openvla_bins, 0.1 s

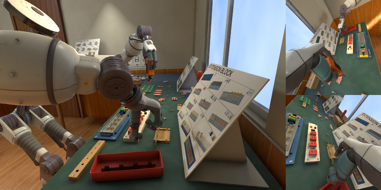R 17 136 505, 8 95 29, 71 -26 65, 31, tips 24 23 135, 24 94 138, 9 55 92. L 43 -185 941, 5 96 28, -36 -25 90, 36, tips 22 -29 153, 29 -85 155, 6 -86 154. Base. Camera 329, -6 -96 -28

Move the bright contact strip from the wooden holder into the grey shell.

135 124 138 126 109 122 67 128 128 128 128 128 128 128 128 128 128 128 128 128 128 128 45 128 128 128 128 128 128 128 128 128 128 128 128
